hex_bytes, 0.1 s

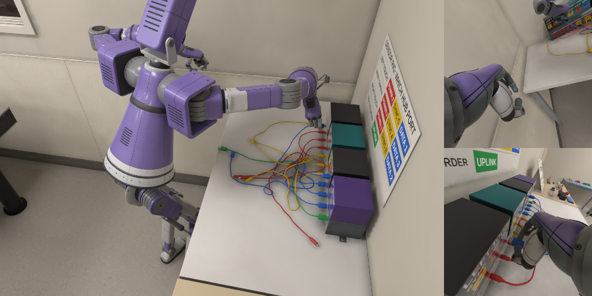R 392 931 1091, 34 94 -8, -16 -3 -99, 5, tips 17 33 107, 19 60 108, 6 45 62, -10 43 56. L -132 853 1436, 19 98 2, -97 19 -17, 7, tips 17 -31 106, 18 -63 108, 6 -43 74, -10 -40 66. Base. Camera 1041, -2 69 72, 100 3 0

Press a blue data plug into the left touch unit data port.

8197FF8077F97EF7EBFFF800800800800800800800800800800800800800800800800800800ECA800800800800800800800800800800800800800800800
